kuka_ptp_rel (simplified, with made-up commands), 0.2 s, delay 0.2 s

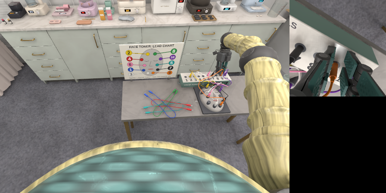R joints 88 26 27 25 141 83 -29, 906 -580 85, -32 -10 -94, 31 -95 -1, 19. Torso joints 789. Base. Camera 124 -1 809, 60 0 -80, 0 -100 0

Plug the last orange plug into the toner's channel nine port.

PTP_REL {A1 4.32, A2 1.68, A3 1.71, A4 5.64, A5 -2.92, A6 -0.48, A7 2.36}
GRIP(43.9)
